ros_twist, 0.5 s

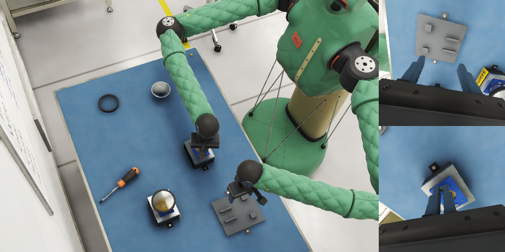R 718 159 89, 0 0 -100, 88 -48 0, 8. L 714 414 172, 0 0 -100, 100 -9 0, 67. Base. Camera 1253 829 1766, -28 -41 -87, -87 49 5

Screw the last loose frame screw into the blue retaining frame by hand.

right_twist: {linear: {x: 0.000, y: -0.001, z: -0.016}, angular: {x: 0.00, y: 0.00, z: 0.00}}
right_gripper: {position: 0.007}
left_twist: {linear: {x: 0.000, y: 0.000, z: 0.000}, angular: {x: 0.00, y: 0.00, z: 0.00}}
left_gripper: {position: 0.067}
cmd_vel: {linear: {x: 0.000, y: 0.000}, angular: {z: 0.000}}
